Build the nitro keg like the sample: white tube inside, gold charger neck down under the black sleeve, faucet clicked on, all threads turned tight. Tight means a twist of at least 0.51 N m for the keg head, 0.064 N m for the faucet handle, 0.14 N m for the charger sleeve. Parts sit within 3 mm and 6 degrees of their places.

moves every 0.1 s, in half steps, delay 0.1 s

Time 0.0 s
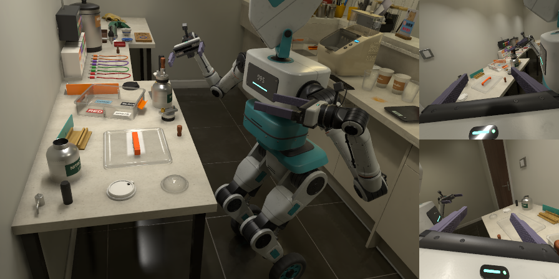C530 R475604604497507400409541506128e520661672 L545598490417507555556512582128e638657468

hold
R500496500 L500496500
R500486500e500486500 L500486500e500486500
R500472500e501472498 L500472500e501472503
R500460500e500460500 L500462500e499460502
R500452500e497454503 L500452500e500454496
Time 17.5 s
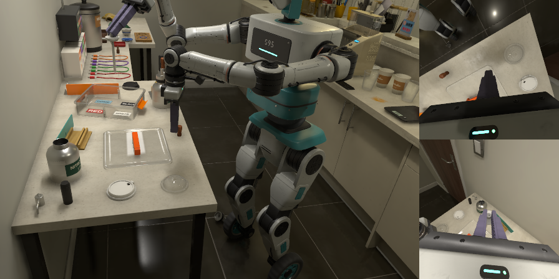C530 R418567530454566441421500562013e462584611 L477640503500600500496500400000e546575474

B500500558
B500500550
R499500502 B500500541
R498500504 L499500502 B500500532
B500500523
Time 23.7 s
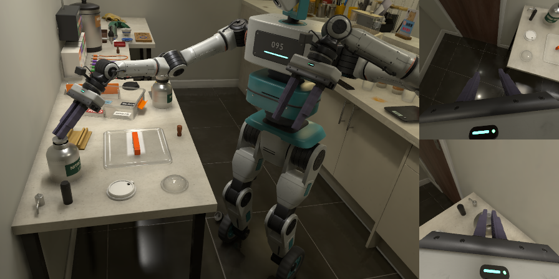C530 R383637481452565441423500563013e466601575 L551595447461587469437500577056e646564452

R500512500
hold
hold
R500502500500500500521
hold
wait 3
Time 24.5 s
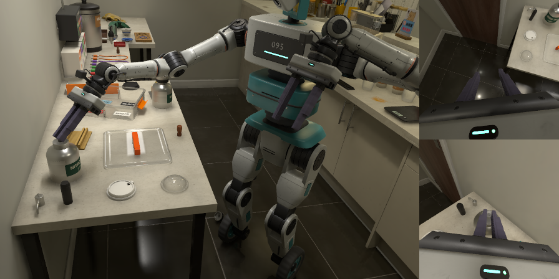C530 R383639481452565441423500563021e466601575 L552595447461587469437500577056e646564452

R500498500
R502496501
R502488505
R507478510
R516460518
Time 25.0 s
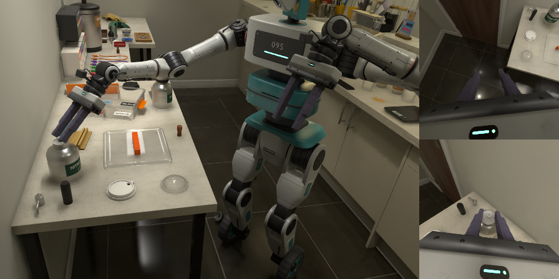C530 R383637482452565441423500563034e466602577 L552595447461587469437500577056e646564452

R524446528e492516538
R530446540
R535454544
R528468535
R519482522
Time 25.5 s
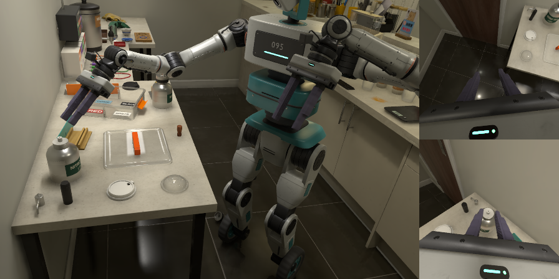C530 R391624491452565442423500564034e464606589 L552595447461587469437500577056e646564452

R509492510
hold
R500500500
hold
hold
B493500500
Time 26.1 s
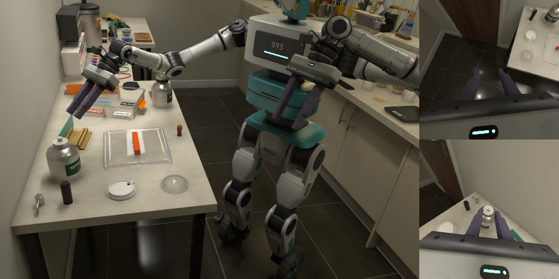C530 R393623493452565441423500563034e463606591 L552595447461587469437500577056e646564452

B480500500
B465500500
B454500500
B445500500
B441500500
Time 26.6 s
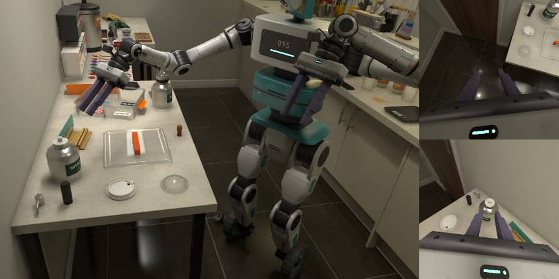C530 R404623505452565441423500563034e477606605 L563595459461587469437500577056e659564466

B439500500
B442500500
B448500500
B458500500
B470500500
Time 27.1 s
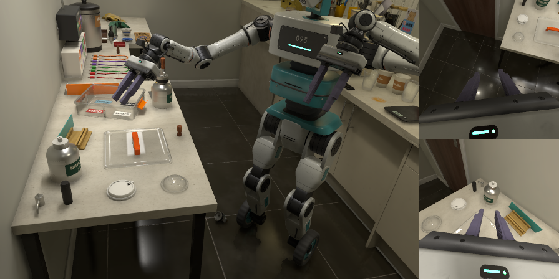C530 R425622528452565441423500563034e497606628 L584595482461587469437500577056e679564488

B483500500
hold
hold
hold
hold
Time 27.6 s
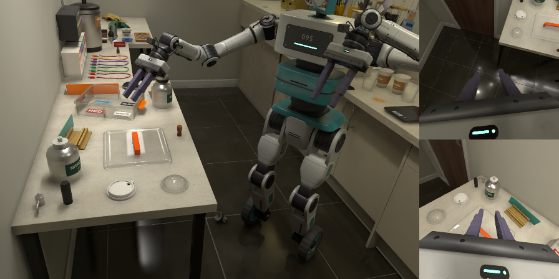C530 R429623533452565441423500563034e500606631 L588595486461587469437500577056e682564491

hold
hold
hold
R510506507503500499540
R526514516506500496540
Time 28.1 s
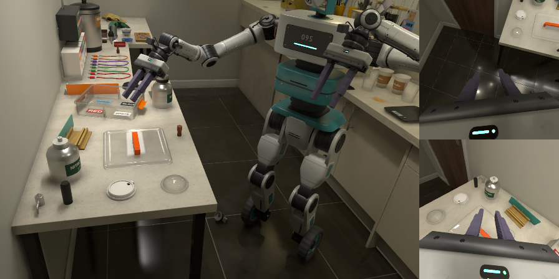C530 R430623533452566442423500563034e500607631 L588595486461587469437500577056e682564492

R548528530510500491540
R567540541515500487540
R581548549515500485540
R586552552518500484540
R589552555520500485500
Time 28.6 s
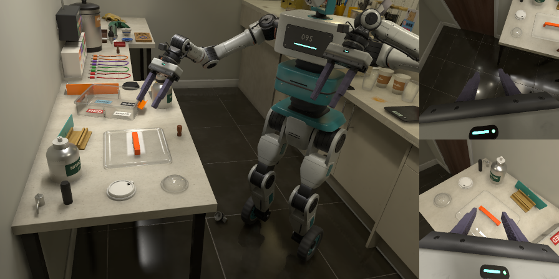C530 R448634545460578451423500564074e501612641 L588595486461587469437500577056e682564492

R589552555519500482500
R589552555519500482500e513520530
R589552555521500483500e515522526
R589550555521500483500
R591550556519500482500
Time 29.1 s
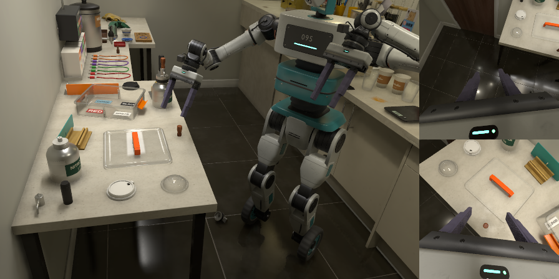C530 R472648560472590466423500564104e504617650 L588595486461587469437500577056e682564492

R591550556519500482500
R589550555520500485500
R590550553520500485500e506502527
R589552555519500482500e506500527
R585554555519500482500e504498526
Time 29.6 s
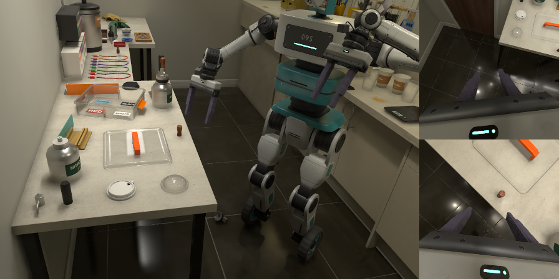C530 R497661575485597482423500564104e507619658 L588595486461587469437500577056e682564492

R583560555518500484500e505498524
R570570549517502486500e512508523
R559582544515504485500
R543594537512506488500
R529600533510506491500
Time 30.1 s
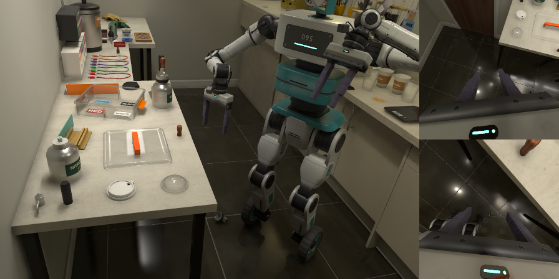C530 R514682588498600497425500566104e511622664 L588595486461587469437500577056e682564492

R521602531508508493500
R518600534506508492500
R518598543505508494500
R518592552503508497500
R520584564503506499500
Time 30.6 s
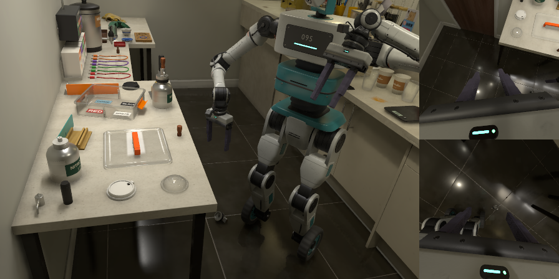C530 R520709599504600504430500572104e518627670 L588595486461587469437500577056e682564492

R523576572501506498500
R523572576500508500500
R524570579500508500500
R523568580500506500500
R524568579500506500500
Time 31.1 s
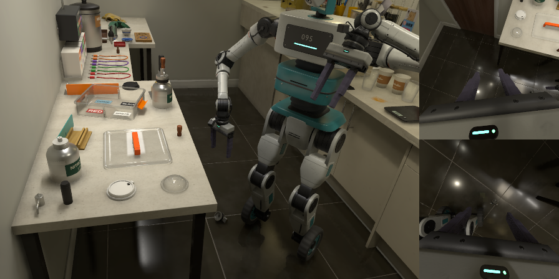C530 R526729620505600504435500576104e524625682 L588595486461587469437500577056e682564492

R524568579500508500500
R524568579500508500500
R524566579500506500500
R524562574500506500500
R518550558
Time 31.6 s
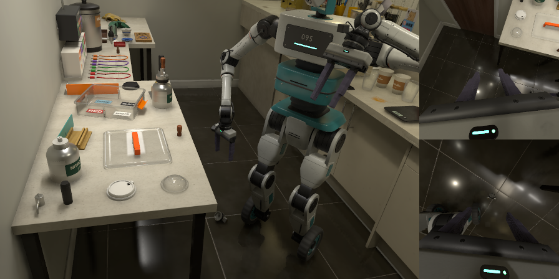C530 R533748641506600504440501580104e531625689 L588595486461587469437500577056e682564492

R512534541499504502500
R507520523
R502510510
R500504504
hold
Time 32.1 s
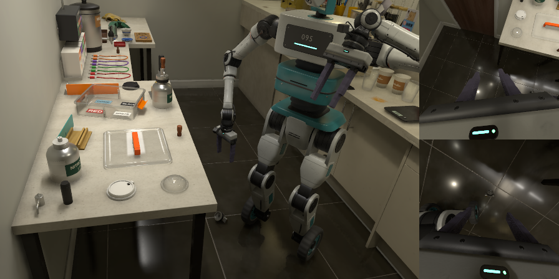C530 R534753647505600503441500581104e534626690 L588595486461587469437500577056e682564492

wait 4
R499500497
hold
hold
hold
L500502500
R500506500e500506500 L500506500e500506500
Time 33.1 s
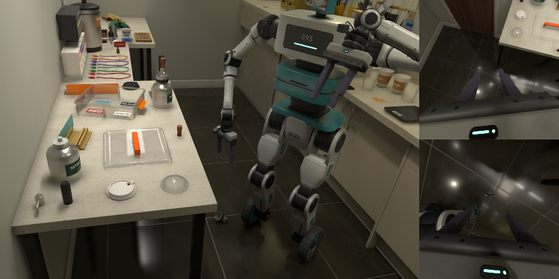C530 R534753647505600503441500581104e534626690 L588595486461587469437500577056e682564492

R500514500e500514500 L500514500e500514500
R500520500e500522500 L500520500e500522500
R500526500e498526499 L500526500e500528500
R500532500e498534499 L500532500e500534500
R498538499e500540500 L500540500e500538500
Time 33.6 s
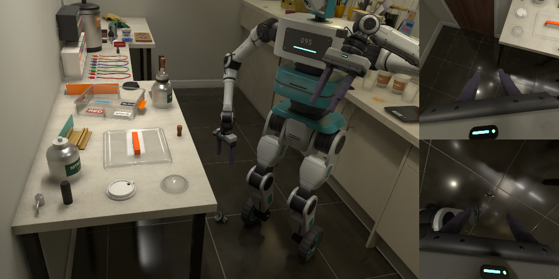C530 R535759647505600503441500581104e534633690 L588600486461587469437500577056e682570492

R500544500e501544498 L500544500e502542501
R502550501e504548495 L500550500e502544501
R500548500e502546496 L500548500e502544501
R498544499e501544498 L500544500e500542500
R498542499e501542498 L500542500e500542500
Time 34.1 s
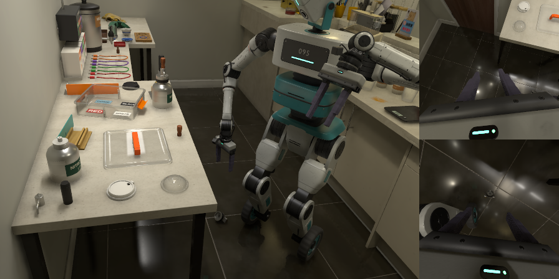C530 R534771647505600504441500581104e534645689 L588613486461587469437500577056e683582492

R500538500e500540500 L500538500e500540500
R500538500e500540500 L500536500e500538500
R500540500e500540500 L500540500e500540500
R500540500e500540500 L500540500e500540500
R500540500e500540500 L500540500e500540500
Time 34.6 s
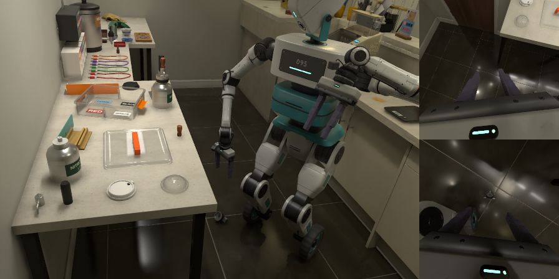C530 R534783647505600503441500581104e534656689 L588624486461587469437500577056e683593492

R500538500e500540500 L500538500e500540500
R500538500e500540500 L500538500e500540500
R500538500e500540500 L500538500e498538499
R500538500e498540499 L500538500e498538499
R500538500e498540499 L500538500e500538500
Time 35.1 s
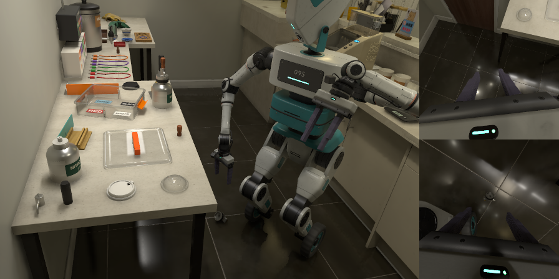C530 R534793647505600504441500581104e534667689 L588635486461587469437500577056e683604492

R500542500e501542498 L500542500e500540500
R500542500e501542498 L500542500e500540500
R500540500e500540500 L500540500e500540500
R500538500e500540500 L500538500e500540500
R500538500e500540500 L500538500e500540500
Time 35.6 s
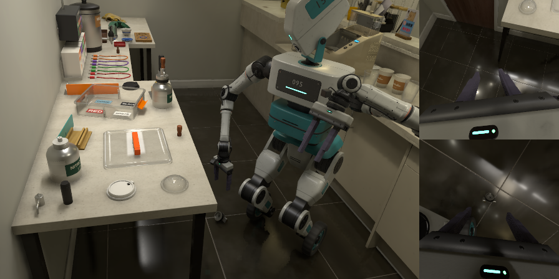C530 R534805647505600503441500581104e534678689 L588646486461587469437500577056e683615492

R500538500e500540500 L500538500e500538500
R500538500e499538502 L500538500e500538500
R500540500e500540500 L500542500e500540500
R500540500e500540500 L500540500e500540500
R500540500e500542500 L500540500e500540500
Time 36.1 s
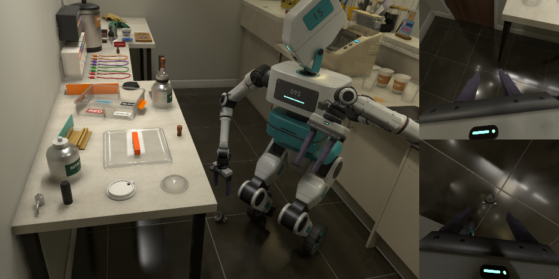C530 R534815647505600504441500581104e534689689 L588657486461587469437500577056e683626492

R500542500e500542500 L500540500e500542500
R500542500e500542500 L500542500e498542499
R500540500e500542500 L500542500e498542499
R500540500e500542500 L500542500e500542500
R500540500e498540499 L500540500e500540500
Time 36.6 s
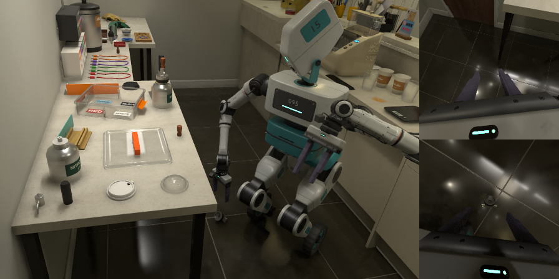C530 R534827647505600503441500581104e534700690 L588668486461587469437500577056e683637492

R500540500e498540499 L500540500e500540500
R500540500e500542500 L500540500e500540500
R500540500e500542500 L500540500e500542500
R500540500e500542500 L500540500e500540500
R500540500e500540500 L500540500e500540500
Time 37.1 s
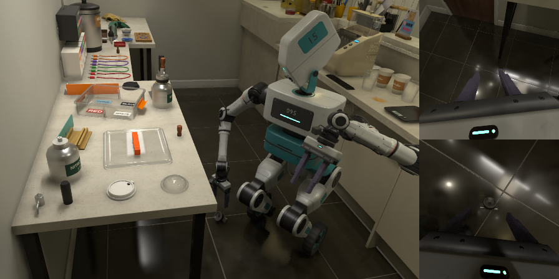C530 R534838647505600504441500581104e534711690 L588679486461587469437500577056e683648492

R500536500e499538502 L500536500e498538499
R500530500e496534505 L500530500e496536498
R499524502e496528505 L500524500e498530499
R499516502e499518502 L500518500e498520499
R500510500e501510498 L500510500
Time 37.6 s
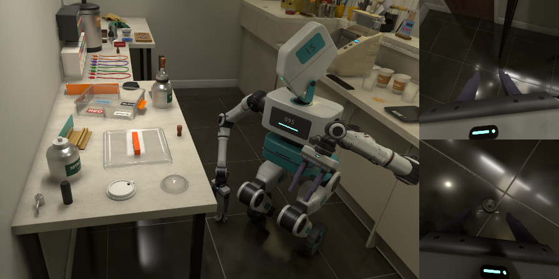C530 R534846647505600504441500581104e534719691 L588688486461587469437500577056e682657492

hold
hold
hold
R502512501
R504524502500502500500
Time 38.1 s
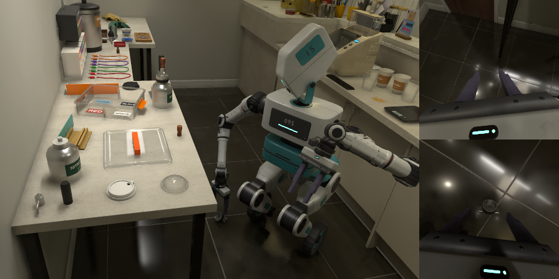C530 R534847647505600503441500581104e534720690 L588689486461587469437500577056e682657492

R504538502
R503550503500502500500
R505554504
R505552504500502500500
R501542503500502500500
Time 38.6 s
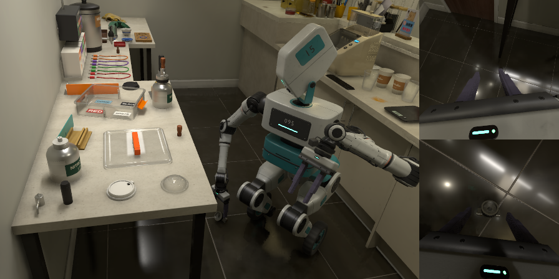C530 R535859648506600503443501582104e539728683 L588689486461587469437500577056e682657492

R501532503
R500528500
R502528501
R498526499
R500524500
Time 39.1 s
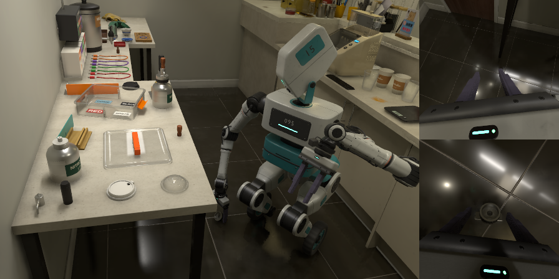C530 R536868648506600503443501582104e541733676 L588689486461587469437500577056e682657492

R501518498
R500510500
hold
hold
hold
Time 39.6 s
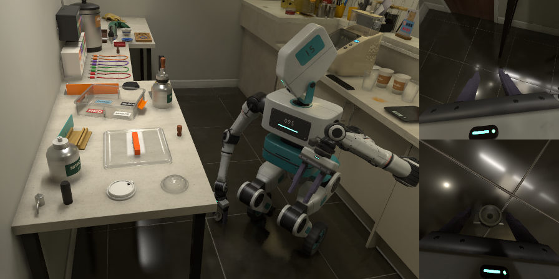C530 R536871648506600503443501582104e542734673 L588689486461587469437500577056e682657492

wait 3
R496498500
R493496501502500501460
R494496499502500501460
R498498499500500500460
R500500500500502500460
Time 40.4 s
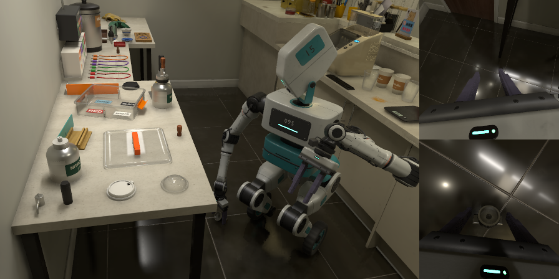C530 R535871648506600504443500582080e542734673 L588689486461587469437500577056e682657492

R502502501500500500460
R501502498500500500460
R501500498500500500460
R500500500500500500460
R500500500500500500490
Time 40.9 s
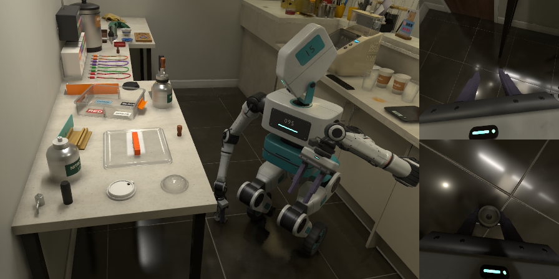C530 R535871648506600504444500583058e542734673 L588689486461587469437500577056e682657492

R500500500500500500490
R500500500500500500490
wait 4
R500488500
R500476500
R499458502
R500442500
R500434500
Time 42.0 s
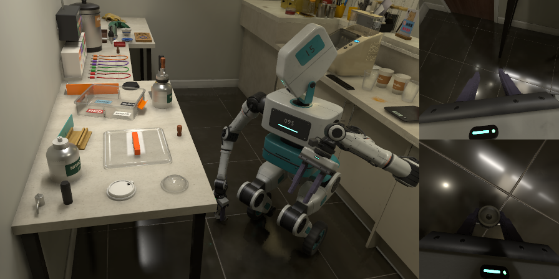C530 R535864648505600504444499583058e539729681 L588689486461587469437500577056e682657492

R500436500
R500448500
R502464501
R500478500
R498488499
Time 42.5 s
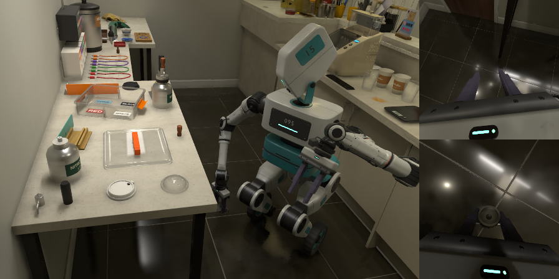C530 R535850648505600504444500583058e536722690 L588689486461587469437500577056e682657491

R500496500
hold
hold
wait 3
R500496500 L500496500
R500488500e496488500 L500490500e500490500
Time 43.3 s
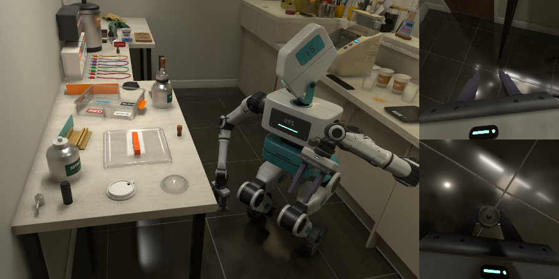C530 R535849648506600504444500583058e535721690 L588688486461587469437500577056e682657491

R500482500e496480498 L500482500e502480501
R499476497e498474499 L500478500e502474501
R501470498e500470500 L500472500e500470500
R500462500e500462500 L500464500e500464500
R499458502e499456502 L500458500e500458500
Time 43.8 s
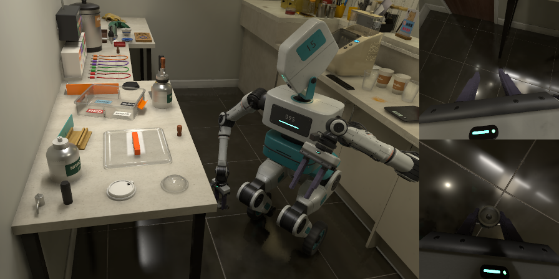C530 R535842648505600504444500583058e535714690 L588681486461587469437500577056e682650492

R500452500e498454504 L500454500e498456499
R500446500e497450507 L500448500e496456498
R500450500e496452505 L500448500e498456499
R499458502e497458501 L500456500e500458500
R500460500e500460500 L500462500e500460500
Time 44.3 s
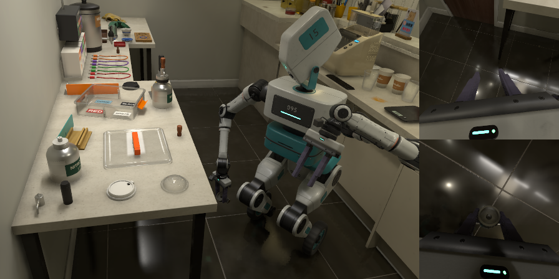C530 R535829648505600504444500583058e534701691 L588668486461587469437500577056e682638491

R500458500e500458500 L500462500e500460500
R500458500e500458500 L500460500e500460500
R500460500e501460498 L501460498e502460501
R500460500e500458500 L501460498e502458501
R500456500e499458502 L500458500e500458500
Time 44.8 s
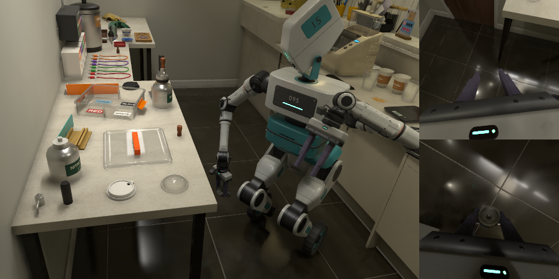C530 R535818648506600504444500583058e534690691 L588657486461587469437500577056e682627491

R500458500e499458502 L500458500e498460499
R500460500e500460500 L500460500e500460500
R501462498e501460498 L500462500e500460500
R500458500e498458499 L500458500e500458500
R500458500e499458502 L500458500e500458500
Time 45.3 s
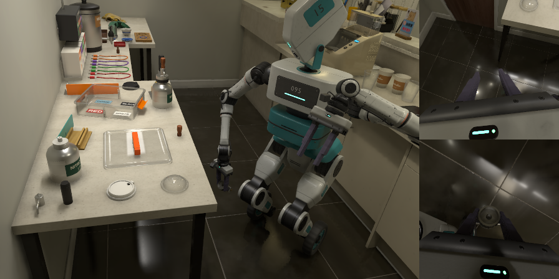C530 R535806648506600504444500583058e534679690 L588645486461587469437500577056e682615491

R499458502e499460502 L500460500e500460500
R500460500e500460500 L500462500e500462500
R500460500e500460500 L500462500e500462500
R501460498e500460500 L500462500e500462500
R500460500e500460500 L500462500e500460500
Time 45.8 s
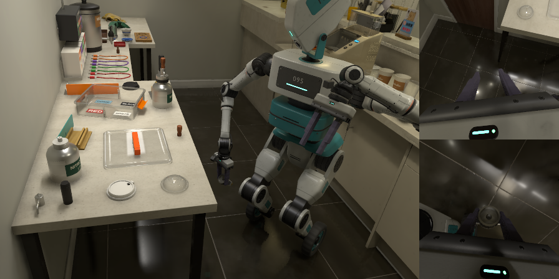C530 R535795648505600504444500583058e535668691 L588635486461587469437500577056e682604491

R500458500e497458501 L500458500e500458500
R500460500e497460501 L500460500e500460500
R500462500e500460500 L500462500e500462500
R500458500e500458500 L500460500e500460500
R500456500e499456502 L500458500e500458500
